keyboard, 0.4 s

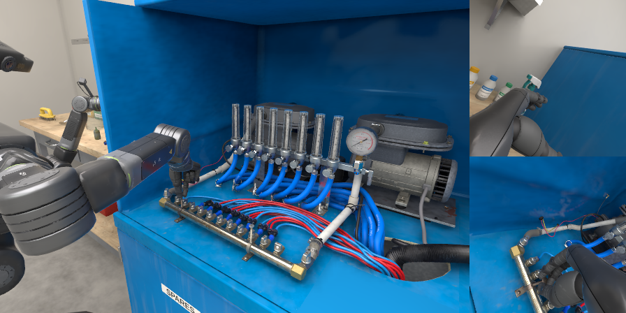R -157 378 715, 0 100 0, 7 0 100, 0, tips 17 38 124, 25 57 127, 6 48 123, -10 43 56, -22 42 51. L -423 174 1138, 84 15 -53, -55 27 -79, 96, tips 15 12 123, 21 -106 124, 4 -106 125, -13 -107 122, -28 -104 102. Camera 1315, 0 34 94, 100 0 0

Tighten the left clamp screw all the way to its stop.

R> w1 q17 thumb -1 1 -1 L> w1
